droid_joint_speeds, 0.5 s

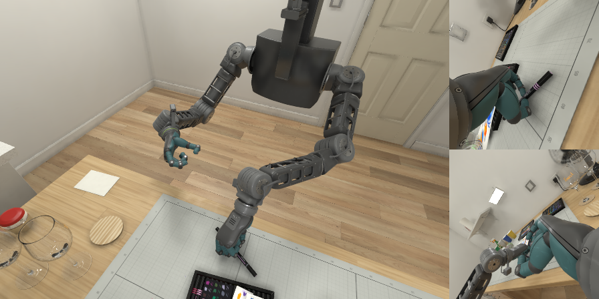R joints 34 17 -12 89 82 -51 37, 652 -75 172, -3 99 -10, 100 4 3, 26, tips 16 18 107, 17 75 108, 6 44 74, -10 40 66. L joints 65 12 -52 56 25 -66 9, 766 141 3, 13 32 -94, -94 34 -1, 1, tips 18 -33 107, 21 -54 108, 6 -44 65, -10 -42 57. Torso joints 159. Base. Camera 1024 237 653, -65 -36 -67, -51 86 3

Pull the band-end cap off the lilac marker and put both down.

[0.05, -0.02, -0.01, -0.06, -0.01, 0.00, -0.01, 0.73, 0.000, 0.000, 0.000, 0.000, 0.000, 0.000, 0.000, 0.000, 0.000, 0.000, 0.000, 0.000, 0.03, 0.03, 0.12, 0.05, 0.12, -0.07, 0.00, 1.00, 0.000, 0.012, 0.006, -0.002, -0.007, 0.005, 0.000, -0.002, -0.001, 0.000, -0.002, -0.002, 0.000, 0.000, 0.000, 0.000]
